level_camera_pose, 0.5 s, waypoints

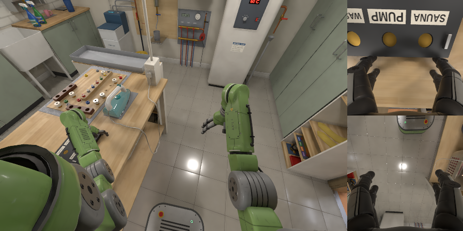R 225 595 368, 0 100 0, -98 0 19, 126, tips 18 -74 147, 18 74 147, -18 74 147, -18 -74 147. L -452 742 373, 1 100 0, 25 0 97, 120, tips 19 67 148, 18 -69 146, -18 -68 147, -18 68 146. Base. Head 11 52. Camera 753, 0 78 62, 100 0 0
R556649342500600500402500519126t500500500i500500500m500500500r500500500 L387685343501600500525500597120t500500500i500500500m500500500r500500500 B500500500 E500500

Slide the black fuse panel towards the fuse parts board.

L364686349500600500531500595120t501499500i500499500m500500499
